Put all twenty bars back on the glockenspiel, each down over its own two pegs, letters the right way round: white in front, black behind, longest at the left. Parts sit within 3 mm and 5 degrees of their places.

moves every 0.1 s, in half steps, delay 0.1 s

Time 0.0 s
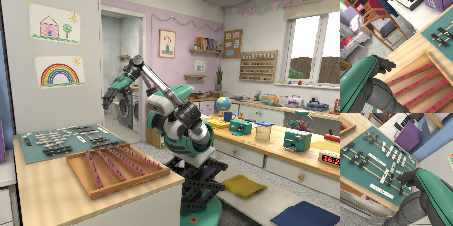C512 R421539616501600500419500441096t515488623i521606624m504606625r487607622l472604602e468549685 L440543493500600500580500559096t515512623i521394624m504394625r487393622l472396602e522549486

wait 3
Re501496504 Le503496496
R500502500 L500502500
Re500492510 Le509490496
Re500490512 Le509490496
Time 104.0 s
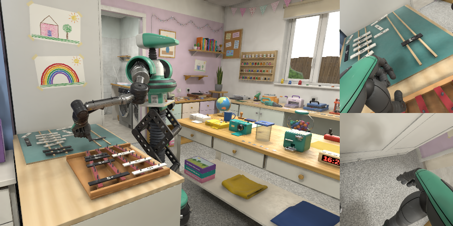C512 R416593732525597506407523528096t515488623i521606624m504606625r487607622l472604602e502575711 L404592503521596516561500421014t517474606i517432608m507457574r490460566l479461560e460533534

hold
hold
hold
hold
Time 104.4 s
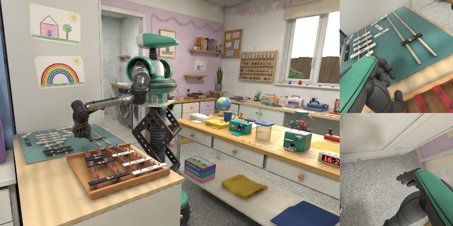C512 R416593732525597506407523528096t515488623i521606624m504606625r487607622l472604602e502575711 L404592503521596516561500421014t517474606i517432608m507457574r490460566l479461560e460533534

L500500500t500501500
L491500504500498500500t500502500i500499499
L478498510500496500500
L456498518500494502500i500499500
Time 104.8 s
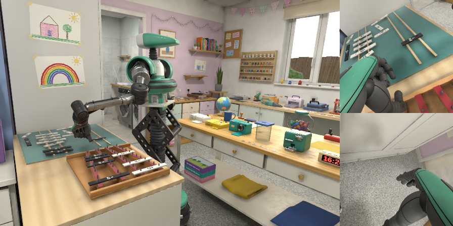C512 R416593732525597506407523528096t515488623i521606624m504606625r487607622l472604602e502575711 L403592503521596516562500421015t517475606i517432608m507457574r490460566l479461560e460533534

L436498526498490502500
L420498531498488502500
L411498535500486502500
L409498537499484504500
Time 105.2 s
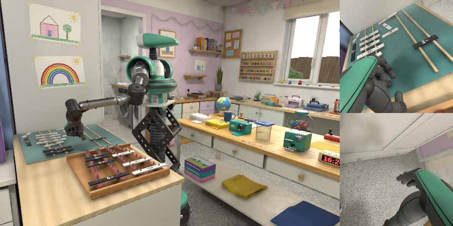C512 R416593732525597506407523528096t515488623i521606624m504606625r487607622l472604602e502575711 L388592509519597517568500426017t517476606i517431608m507457574r490460566l479461560e453535534

L407498538497484504500e462498498
L407498538497484504500
L407498536497484504500
L409502537499484504500
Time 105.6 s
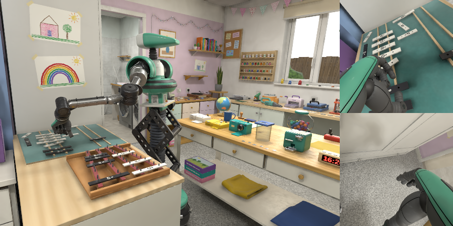C512 R416593732525597506407523528096t515488623i521606624m504606625r487607622l472604602e502575711 L368592517516597517576499435017t517476606i517431608m507457574r490460566l479461560e444534534

L411510535499484504500
L423524529497486504500
L438534522498490502500
L465534513500494502500
